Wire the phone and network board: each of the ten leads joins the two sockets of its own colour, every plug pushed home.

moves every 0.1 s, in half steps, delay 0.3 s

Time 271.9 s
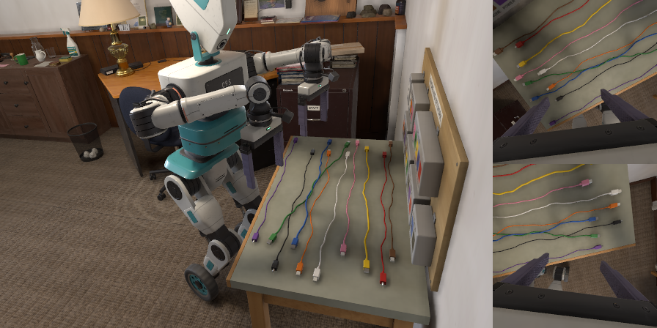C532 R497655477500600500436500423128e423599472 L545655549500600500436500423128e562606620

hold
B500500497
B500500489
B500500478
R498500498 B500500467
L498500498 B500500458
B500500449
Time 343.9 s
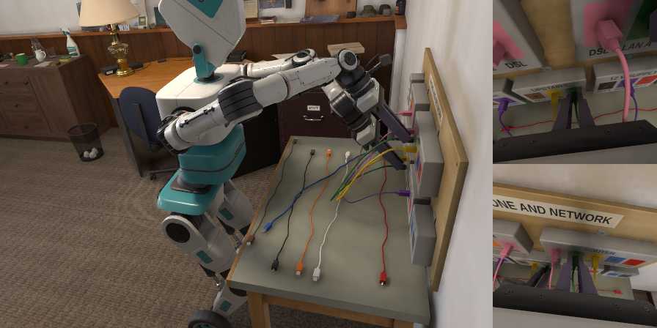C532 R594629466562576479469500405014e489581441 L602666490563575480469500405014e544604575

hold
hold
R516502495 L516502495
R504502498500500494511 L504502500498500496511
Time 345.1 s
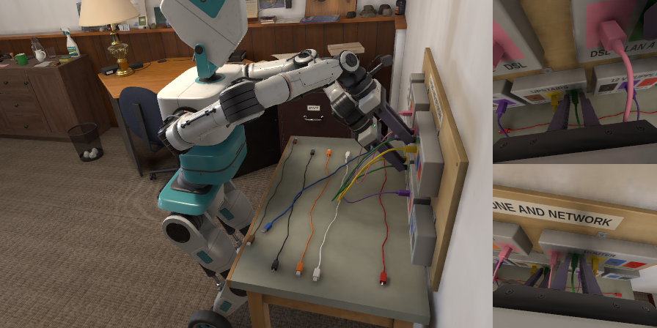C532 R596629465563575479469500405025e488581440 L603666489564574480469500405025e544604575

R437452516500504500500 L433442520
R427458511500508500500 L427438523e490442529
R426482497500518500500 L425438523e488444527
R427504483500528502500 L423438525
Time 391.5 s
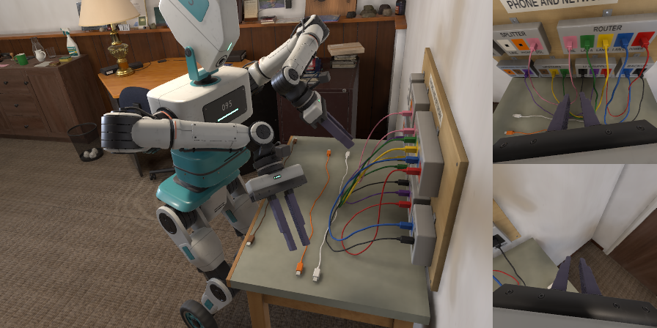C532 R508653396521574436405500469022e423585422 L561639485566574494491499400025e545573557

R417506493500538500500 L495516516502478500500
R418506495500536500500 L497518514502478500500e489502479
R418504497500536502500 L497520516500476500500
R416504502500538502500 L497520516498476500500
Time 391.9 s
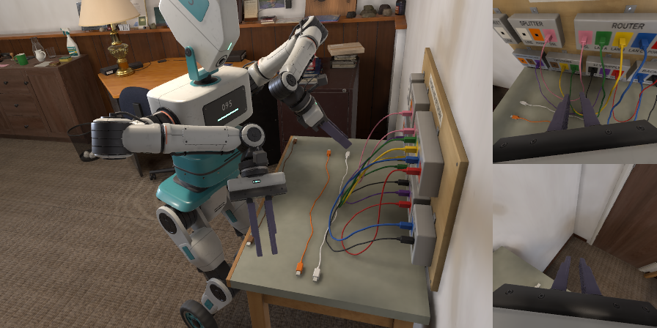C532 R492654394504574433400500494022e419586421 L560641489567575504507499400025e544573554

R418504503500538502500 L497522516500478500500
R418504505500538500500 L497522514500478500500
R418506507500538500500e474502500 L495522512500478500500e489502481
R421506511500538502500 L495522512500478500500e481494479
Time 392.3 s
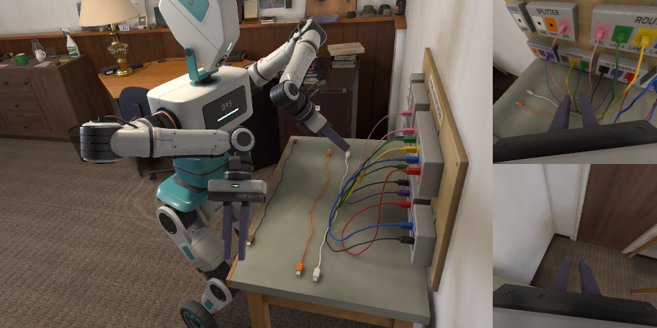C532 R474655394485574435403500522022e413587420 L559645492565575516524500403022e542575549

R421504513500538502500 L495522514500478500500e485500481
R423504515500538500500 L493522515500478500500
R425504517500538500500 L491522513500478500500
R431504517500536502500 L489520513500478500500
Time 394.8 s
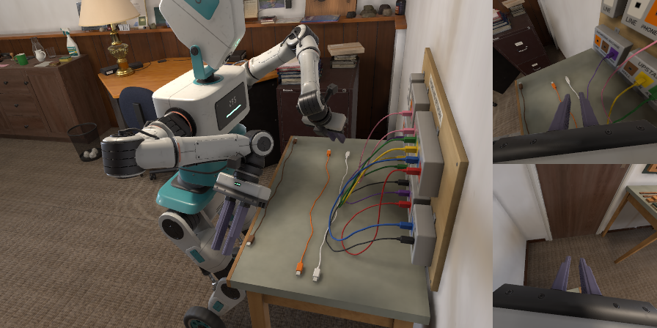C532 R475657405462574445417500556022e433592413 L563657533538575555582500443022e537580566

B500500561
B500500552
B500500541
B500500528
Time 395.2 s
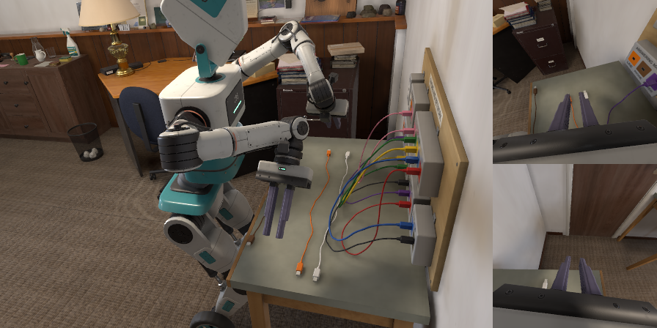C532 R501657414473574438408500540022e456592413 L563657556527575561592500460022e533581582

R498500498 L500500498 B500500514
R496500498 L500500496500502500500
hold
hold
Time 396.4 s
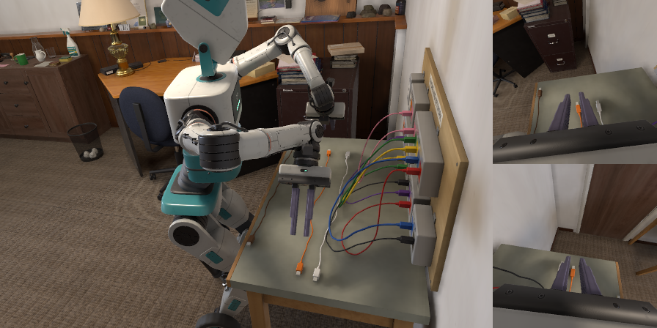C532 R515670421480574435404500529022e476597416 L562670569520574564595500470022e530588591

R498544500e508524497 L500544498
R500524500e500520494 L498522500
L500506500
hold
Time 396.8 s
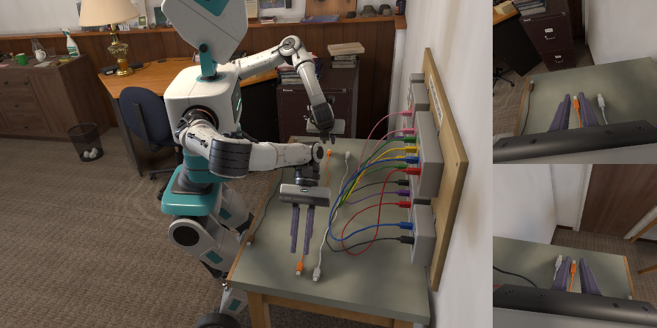C532 R514682421479574435405500530022e480601416 L562683568521574564595500469022e532594589

hold
R500514500 L500514500
R500528500 L500528500
R500534500 L500534500
R500532502e504526496 L500532500
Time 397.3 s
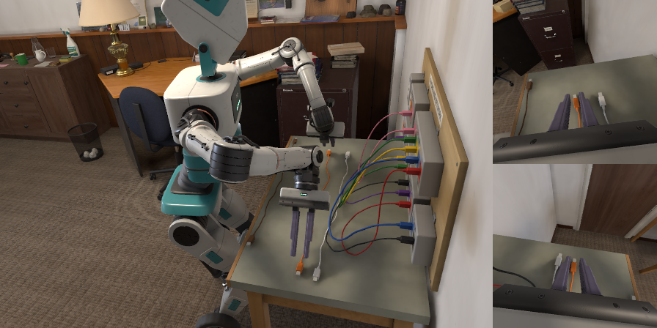C532 R514684421480574436405500530022e480603416 L562685568521574564595500469022e533596588

R498528500 L498528500
R498524498502500500500 L498524498
R502514500 L500514500
hold
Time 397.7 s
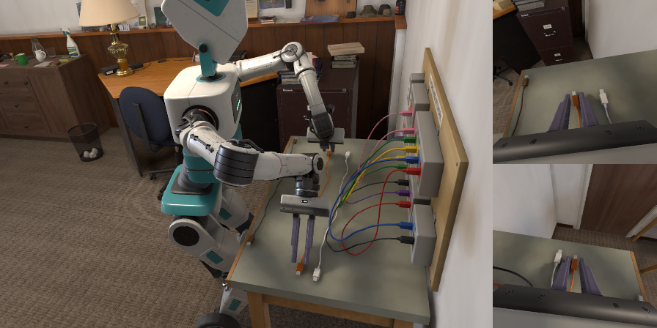C532 R515691421480574436405500530022e482607416 L562691569521574564595500469022e533600587

hold
R500500500500500500478 L500500500500500500478
hold
hold
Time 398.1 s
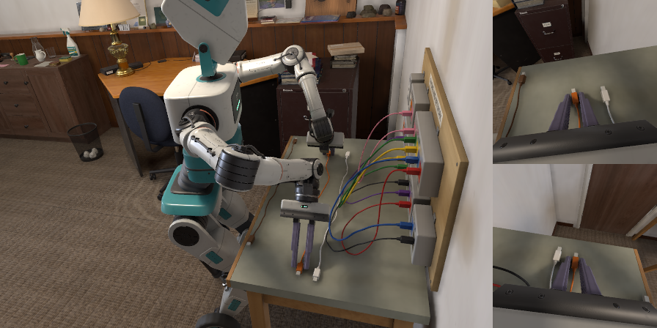C532 R514694421480574436405500530022e483609416 L562695568521574564595500469022e534602586

hold
hold
hold
hold
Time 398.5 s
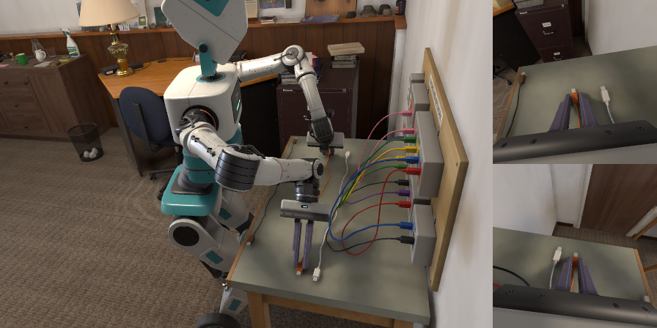C532 R514695421480574436405500530014e483609416 L562695568521574564595500469014e534602586

hold
R500468502 L500474498
R502436506 L502446498
R507416514500496500500 L508426501500506500500
R516408523498488500500 L518420503500514500500e485442521
R529412540498478500500 L530434506500524500500e486448525
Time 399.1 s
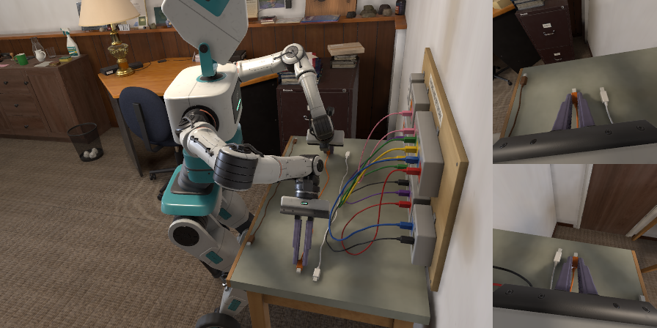C532 R515690421480574436405500530014e482608415 L562691568521574564595500469014e534601587

R540424555500470502500 L541454509500530500500e490462529
R544432565500466502500 L545470511500532500500
R543434569500464500500e533438542 L545478509502534500500
R537432572500464500500e523424547 L542482505502534500500
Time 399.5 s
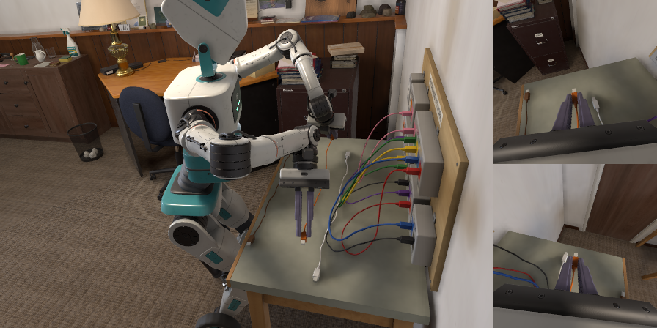C532 R519671428489574434401500517014e480601416 L567675569530575560590500456014e531590592

R533428572500466500500e513420549 L540484505500534500500
R531428574500466500500e507428550 L540484503498534500500
R533430576500466500500e500428554 L538484501498532500500
R541442577500466500500e503442552 L536484500500532498500
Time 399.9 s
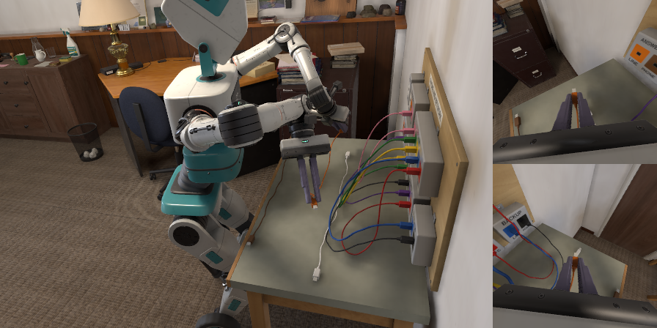C532 R528655444507574433401500490014e487588425 L577671571544574551575500434014e530584599

R549454579502464500500e513462547 L534484500500534498500
R557466580502462500500 L534486498500534500500
R564474582500462500500 L534484498500534500500
R566482582500462500500 L530484496500534500500
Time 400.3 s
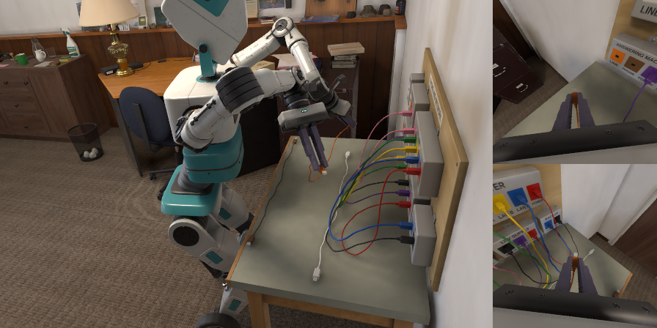C532 R537641461524574437407500464014e488572437 L585667571556574537556500417014e528581608

R568488584500462500500 L528484496500532500500
R568492586500462498500 L526484494500532500500
R568494588502462498500e527500540 L524486494500534500500
R562488590502462500500e521498539 L522486495500534500500
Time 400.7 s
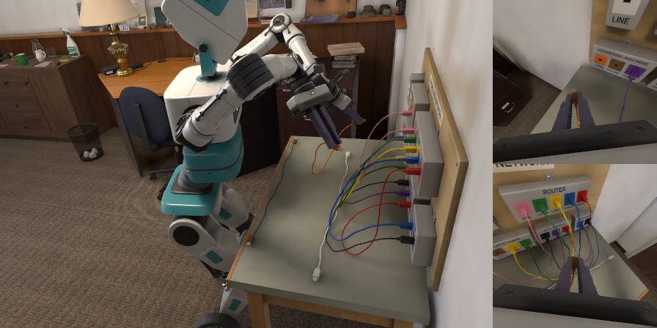C532 R551635480541574447421499438014e495569446 L592663570563574522532500405014e526580618

R552478593502462500500e518498537 L522484495498532498500
R546468595502462498500e518500535 L522486493498532498500
R544462593500464498500e522508535 L521488491500534500500e495520540
R556464582500468498500 L527492488500534500500e501534540
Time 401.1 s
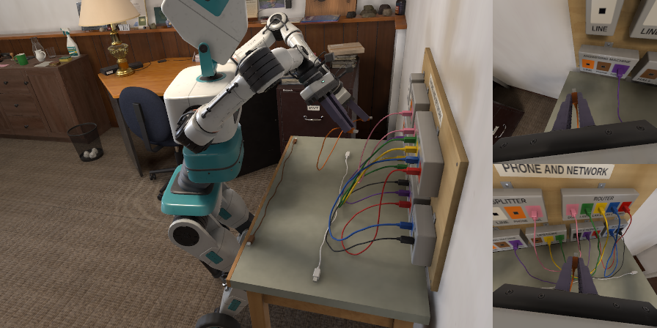C532 R565633500554575461442499418014e501569456 L597660569567574505507500400014e524580627

R575472569502474498500 L533500488500532500500e504532528
R591484542502484500500 L543508485500528500500
R599496515 L549516483500520500500
R596508498500498498500 L551524481500510500500
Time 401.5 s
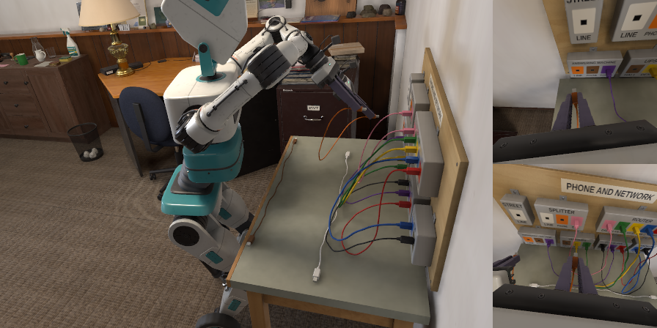C532 R577625519562574476465499406014e506570465 L603658567566574487482500402014e522584636

R588516490 L549528483
R571520485 L545528485
R553520482 L539524489500500498500
R529514488 L522512493
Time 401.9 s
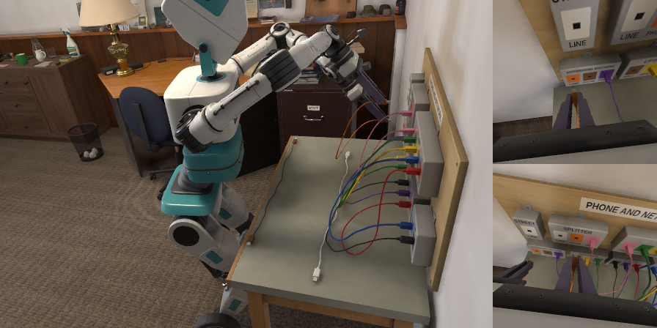C532 R600626523563575480470500405014e514577475 L615663563563575479470499405014e527591633

L506502498
hold
hold
R500500498
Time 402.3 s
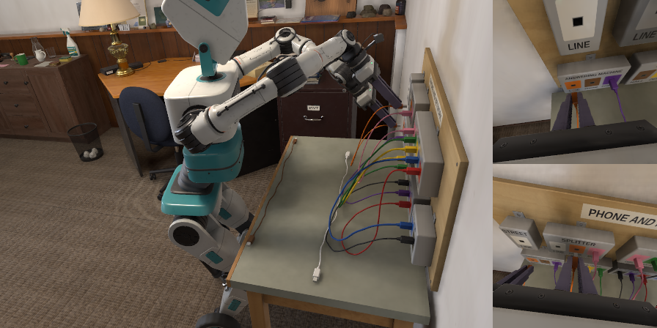C532 R608629520563575480470500405014e516581476 L621666561564574479469500405014e530595629

hold
hold
R504500498 L504500500
R508500495 L508500497
R510502495 L510500495
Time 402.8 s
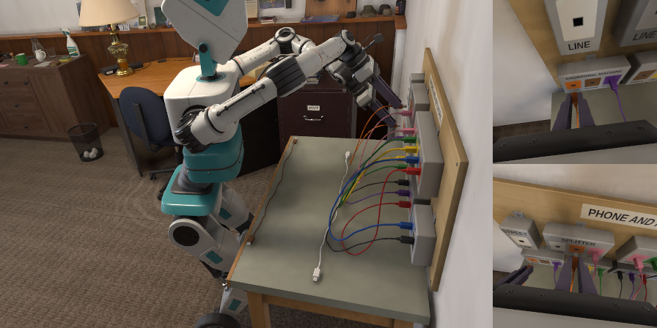C532 R607629520564574480470500405014e516581476 L621666561564574479470500405014e530595629

R510500495 L510500495
R510500497 L510500495
R510500497 L510500497
R510500497 L510500497
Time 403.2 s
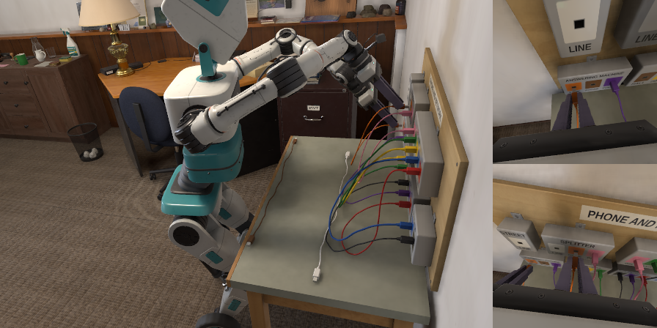C532 R609629519564574480470500405014e517581476 L622666560564574479470500405014e531595628

R510500495 L510500497
R512500495 L512500497
R516500495 L514500497
R518500495 L516500495
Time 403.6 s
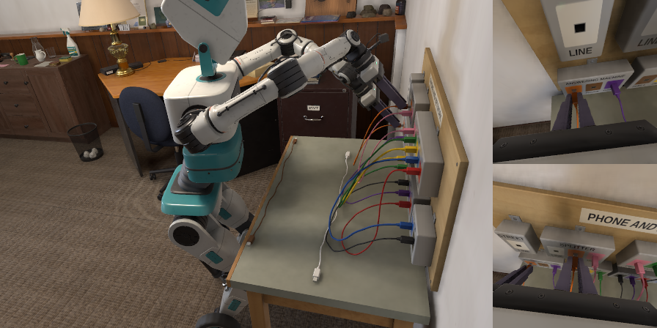C532 R611629519563575480470500405014e517582477 L624666560564574479470500405014e531596627

R518500493 L518500495
R522500493500500496500 L520500495
R523500490 L524500492
R527500490 L526502492
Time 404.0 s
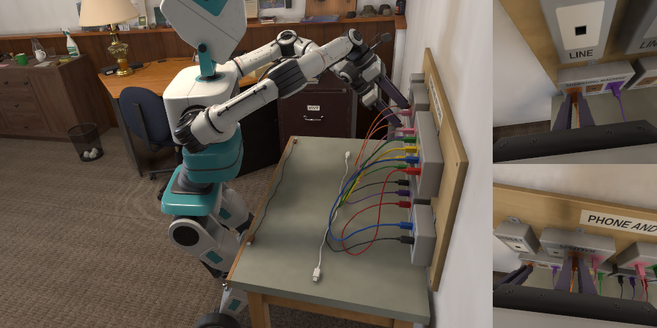C532 R612629519563575480469500405014e518583478 L625666560563575480470500405014e532597625

R531500488 L528502492
L524500494500502496500
hold
hold
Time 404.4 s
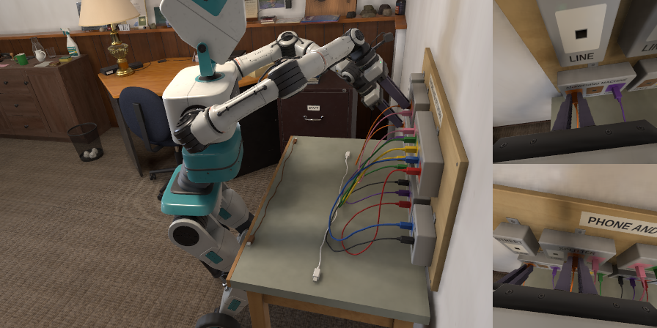C532 R613629518562576480470499405014e518584479 L626666559563575480470500405014e533598624

R514500495 L512502497
R504502498500502494511 L504502500498500496511
R502500498 L502502500
R502500496
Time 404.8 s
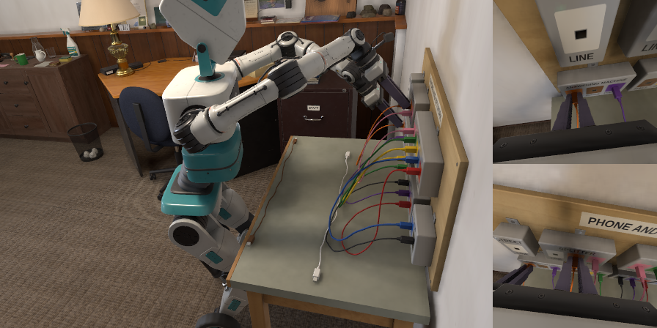C532 R613629518562576480470499405014e519584480 L626666559562576480469500405014e533598623

L502502500
hold
hold
R496496502 L496496502
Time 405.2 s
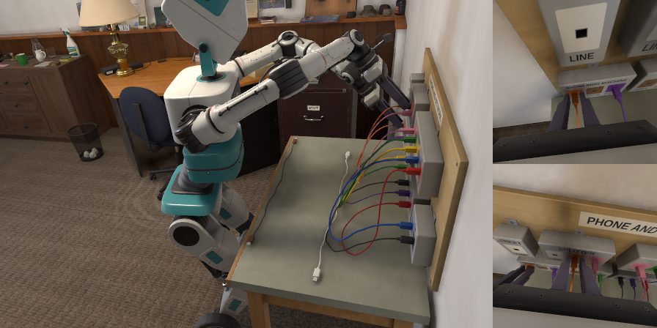C532 R613629518563574479469500405025e518583478 L627666559563575479469500405025e533597625

R473478510 L478478507
R445456516 L457458515e476458532
R423448511500504500500 L439444518500498500500
R412458496500510502500 L435444518500492500500
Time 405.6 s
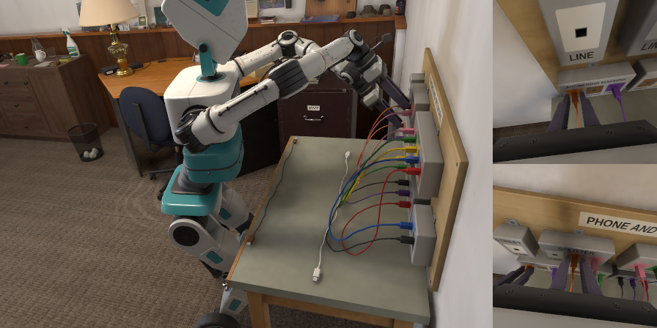C532 R612628518564574479469500405025e518583478 L625666559563575479469500405025e532597625

R414488466500522502500 L449460517500482502500
R416514441500530502500 L467478512500472502500
R419528427500534502500e473480460 L478490507502468500500
R419532425500536502500 L482496505502466500500
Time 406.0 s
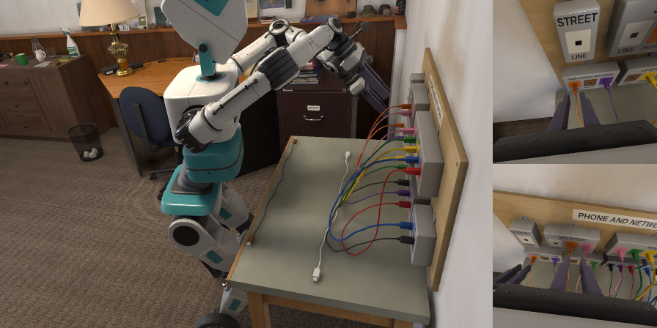C532 R593619517562574474461500408025e510573471 L612653564565574484476499403025e524586634

R417532427500536502500 L482498505500466500500
R419532425500536502500 L484502505500466502497
R423534423500538502500 L484504505500468502500
R424534419500538502500 L482504503500468500500
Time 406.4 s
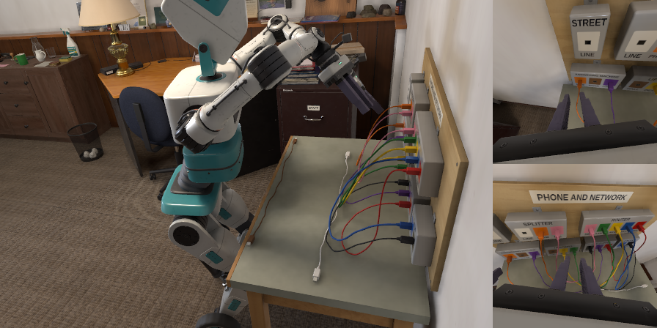C532 R577624504555574461442501419025e506570464 L608652565567574499498500400025e524582629

R426532417498538502500e470490466 L482504503500468500500
R430530414500538502500e462482470 L482506501500466500500
R432522414500538502500e463490462 L478506501500466500500
R432516412500538502500e467502456 L476506500502468500500
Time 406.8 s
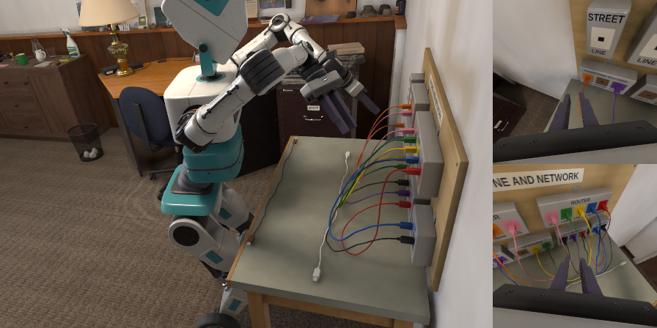C532 R560631486542574448422501438025e501570455 L604653566565574515523500403022e526580620

R436516410500538502500 L474506500502468500500
R446520409500538502497 L474506500500468500500
R460532408500536502500 L472508498500468500500
R472544408498536500500 L470510496500466500500
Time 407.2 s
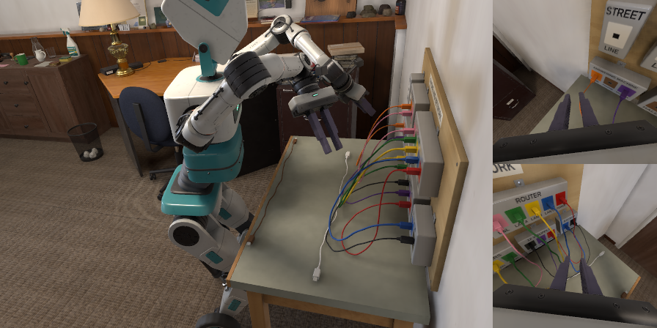C532 R545636467526574438407501462025e493568446 L599654566559574532547500412022e527580610

R476550407498536500500e485532461 L470510494500466502500e501508454
R476548409500536500500e482532463 L468512494500468502500
R472540412500534500500e477534459 L465514492500468500500
R468536414500536500500e475536462 L465518490500468500500
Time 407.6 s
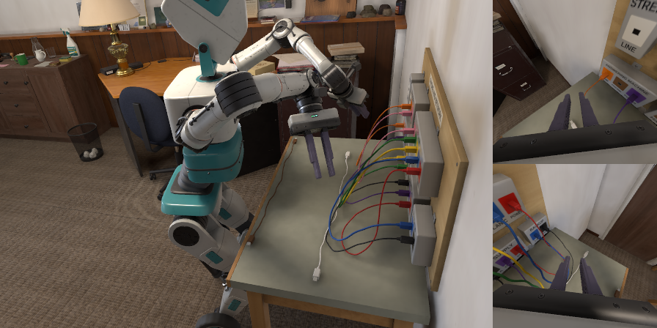C532 R536644446507574433401500490023e487574434 L592656566549574546568500427022e528581600

R468542418500536500500e478536465 L465524490500468500500
R469552426498532500500 L465532488500468500500
R476566445498524500500 L467548488500472500500
R486580465500516500500e507550480 L473564490500476500500
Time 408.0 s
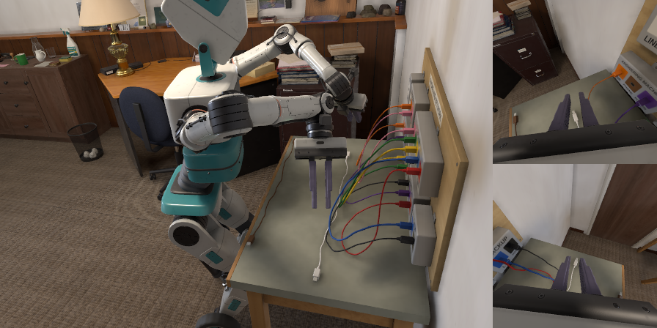C532 R528654424486575435402500522022e481584424 L584660564534575557586500449022e529586589

R493586482500508500500e515554485 L487574493500486500500
R498586494e517554489 L500576496
R502574502e518550493 L504566498
R502560502e512544493 L502552500
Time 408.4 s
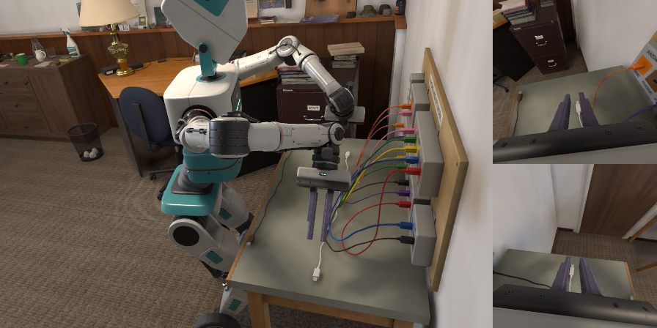C532 R525669416476574437406500535022e481591420 L578671562524574563594500465022e530593583

R500536500e504528496 L500530500e506522502
Le504510504
hold
hold
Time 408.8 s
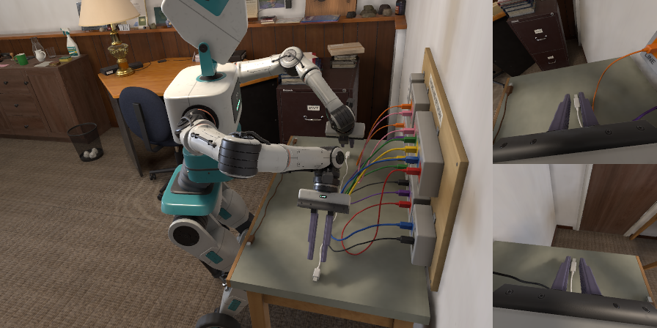C532 R525684416476574437406500535022e485602418 L579684561523574563594500465022e532602580

R500514500 L502514498
R500528500 L502528498
R500534500 L500534500e506532504
R500532500e508520501 L500532500e508536503
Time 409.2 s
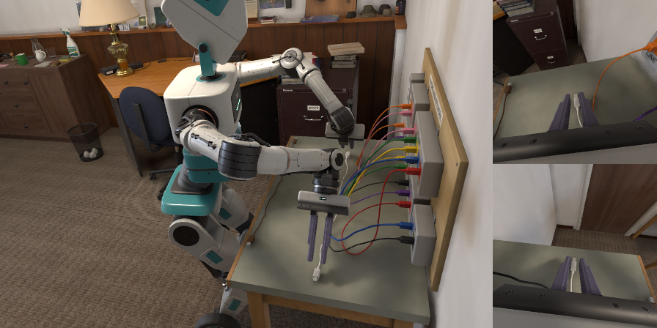C532 R525685415477574437406500535022e485603418 L579685561523574563594500465022e532603580

R500528500e506524498 L500528502e504530500
R500524500e502518498 L500522500
R500514500e502510500 L500514498
Re498504498
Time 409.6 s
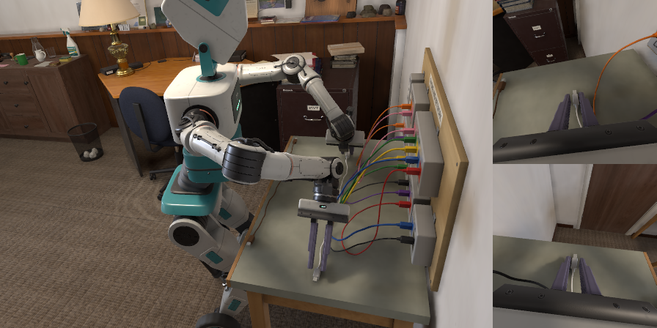C532 R525692415477574437406500535022e487606418 L579692561523574563594500465022e533609580

L500500500
R500500500500500500478 L500498500500500500478
hold
L500500500
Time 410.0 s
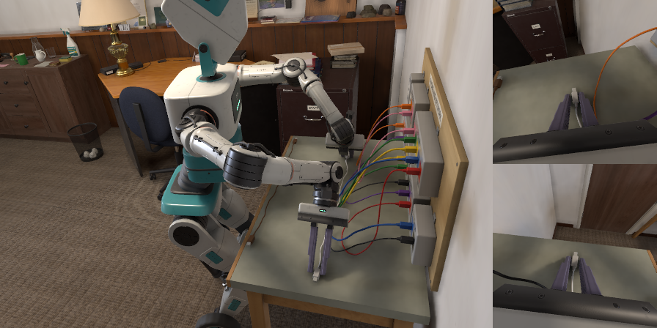C532 R525695415477574437406500535022e487609418 L579695561523574563594500465022e533612580

hold
hold
hold
hold
hold
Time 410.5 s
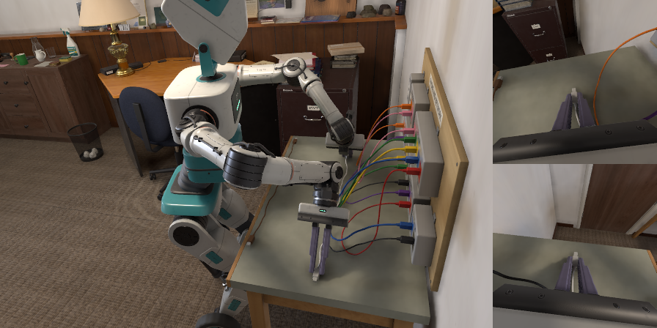C532 R525695415477574437406500535014e487609418 L579695561523574563594500465014e533612580

R488472505 L488476505
R475444510 L476450508
R461426515500494500500 L463430511500502500500
R455422519500486502500 L453424511500508500500
R460432525498476502500 L446428508500516500500
R468446532498468500500 L446438504502524502500
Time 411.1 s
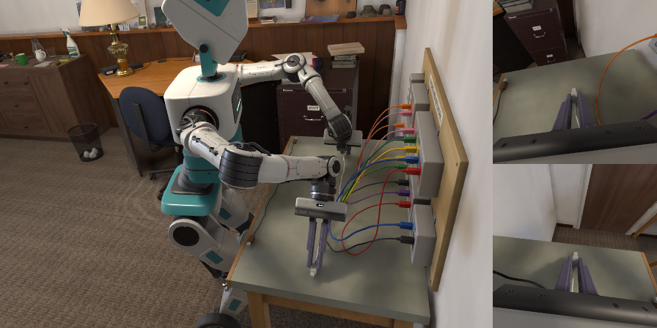C532 R522689417477575437406500534014e483607416 L576689562524575562594500465014e534607583

R493454543498466500500 L474446504502530502500
R518456553500466502500e519468513 L506452506502532502500
R542456563500464504500 L532460506500532502500
R557456570500464502500 L546462505500534500500
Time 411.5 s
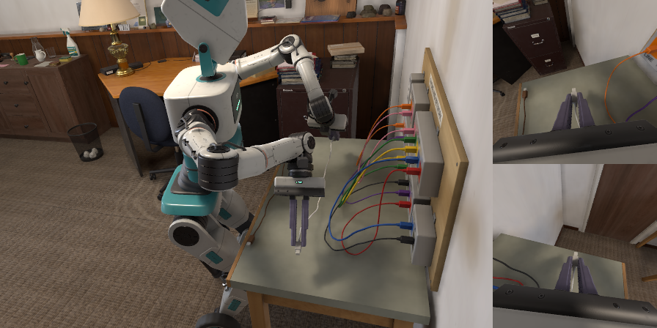C532 R514674422490574434401501517014e472605412 L565674563532575559588499453014e532592591

R559450574500466500500e551442543 L552462503500534500500
R551444575500468500500e539430548 L552462501500534500500
R541436575502468500500e521426549 L550462499500534498500
R535432574502470500500e511428547 L548462497500534498500
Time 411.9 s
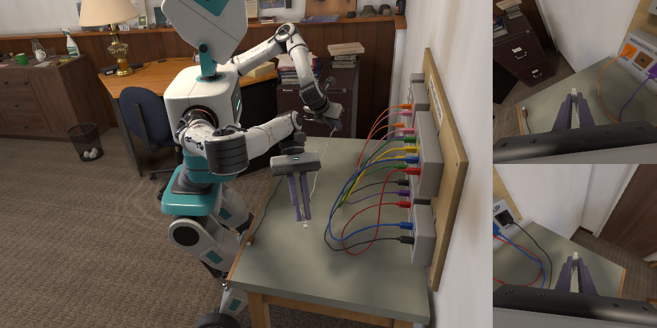C532 R521664436507574433401500489014e480597417 L570664565545574549573500432014e530585600

R537436576500470500500e507430552 L546460497500534500500
R543442577500468500500e506438556 L544462497500536500500
R549452581500468500500e513456549 L542462497500536498500
R558462582502468500500e523472547 L540462495500534500500
